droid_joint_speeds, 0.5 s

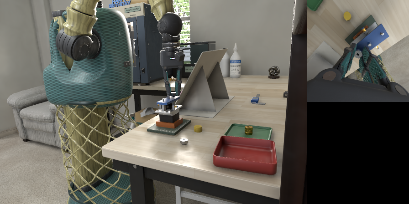R joints 154 -5 -5 130 -165 25 -136, 560 -238 895, 1 0 -100, -87 -50 0, 20. Torso joints 545. Camera 902 -1020 1054, -47 85 -23, 88 47 -6

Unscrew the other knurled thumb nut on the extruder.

[-0.01, -0.01, -0.01, -0.01, 0.03, 0.02, -0.92, 0.90, 0.000]
